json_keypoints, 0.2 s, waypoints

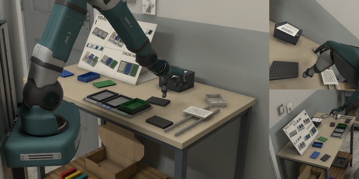R 511 321 71, 14 26 -95, 90 36 24, 57, tips 15 -2 125, 15 95 126, 6 44 74. Base. Camera 248 -1015 581, 7 93 -35, 100 -8 0
{"arm": {"points": [494.1, 289.7, 185.8, 476.7, 307.5, 62.3, 545.8, 335.2, 80.4], "thumb": [15.2, -2.1, 125.4], "index": [15.4, 95.5, 126.3], "middle": [6.2, 43.8, 73.8]}, "base": [0.0, 0.0, 0.000]}

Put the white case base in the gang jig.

{"arm": {"points": [548.6, 290.1, 185.0, 528.0, 315.2, 63.2, 600.6, 335.5, 79.5], "thumb": [15.2, -2.1, 124.4], "index": [15.4, 94.5, 126.3], "middle": [6.2, 43.5, 74.7]}, "base": [-0.2, 0.0, 0.000]}
